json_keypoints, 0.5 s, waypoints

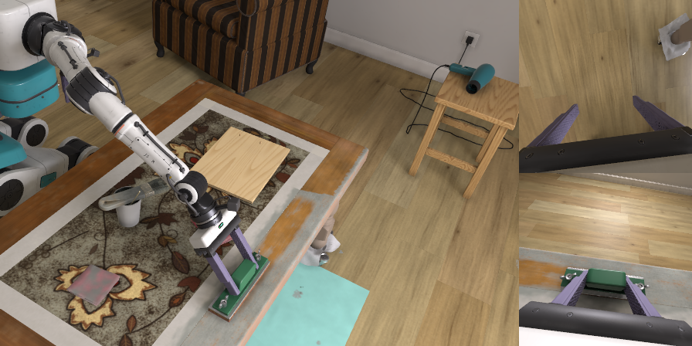R -108 -919 550, 0 -62 -78, -100 1 0, 79. L 368 58 374, 0 0 -100, 0 -100 0, 128. Base. Camera -806 -1208 1528, 70 29 -65, 48 -87 12
{"right": {"points": [-108.0, -844.4, 643.7, -58.7, -919.1, 549.6, -157.9, -918.6, 549.5]}, "left": {"points": [368.0, 59.0, 493.6, 368.0, -15.5, 373.9, 367.9, 132.5, 373.3]}, "base": [0.0, 0.0, 0.000]}

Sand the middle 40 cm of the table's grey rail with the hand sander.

{"right": {"points": [-23.5, -842.8, 627.5, 20.6, -914.2, 530.8, -68.6, -913.5, 530.8]}, "left": {"points": [368.1, 57.9, 493.8, 368.1, -16.1, 373.8, 368.0, 131.9, 373.8]}, "base": [-0.2, 0.0, -0.001]}
